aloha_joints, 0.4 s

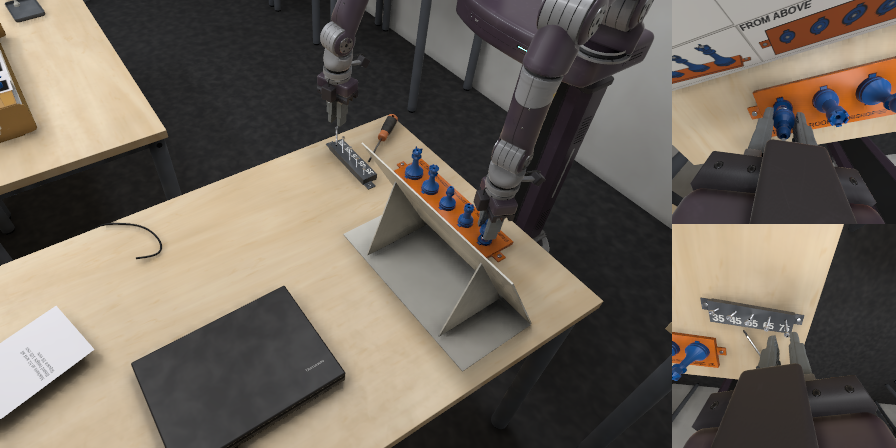R joints -1 54 23 76 -1 27 -19, 505 -178 117, 0 0 -100, 35 -94 0, 18. L joints 16 51 37 88 0 5 -41, 386 284 54, -1 0 -100, -42 -91 0, 30. Torso joints 789. Base. Camera 1100 761 942, -36 -56 -75, -85 53 0
[0.284, 0.882, 0.647, 1.533, -0.001, 0.086, -0.712, 0.32, -0.025, 0.946, 0.394, 1.334, -0.010, 0.469, -0.328, 0.19, 0.789, 0.000, 0.000, 0.000]

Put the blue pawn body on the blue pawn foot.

[0.288, 0.908, 0.647, 1.511, -0.001, 0.080, -0.716, 0.22, -0.018, 0.973, 0.398, 1.317, -0.010, 0.456, -0.334, 0.19, 0.789, 0.000, 0.000, 0.000]
